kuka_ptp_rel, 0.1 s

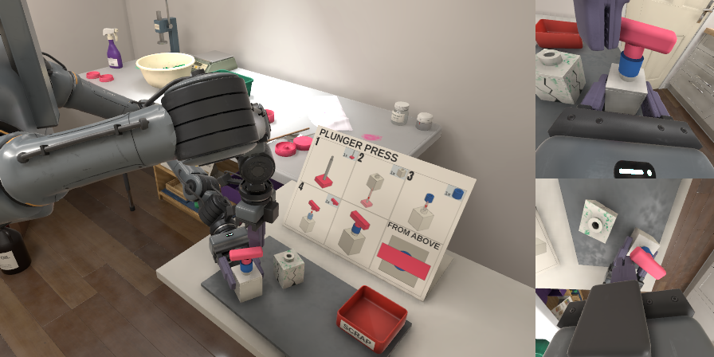R joints 113 27 -125 107 -61 13 -145, 466 -150 133, 0 0 -100, -73 -68 0, 2. L joints 54 22 -97 88 -2 11 -128, 432 -168 51, 8 -96 -26, -100 -9 0, 58. Torso joints 536. Base. Camera 246 -804 741, 30 79 -54, 94 -35 0

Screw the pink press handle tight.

R: PTP_REL {A1 1.02, A2 0.98, A3 -0.29, A4 0.10, A5 -0.41, A6 0.88, A7 -2.42}
R: GRIP(6.1)
L: PTP_REL {A1 0.04, A2 0.05, A3 0.00, A4 -0.02, A5 -0.03, A6 0.06, A7 0.00}
L: GRIP(48.0)
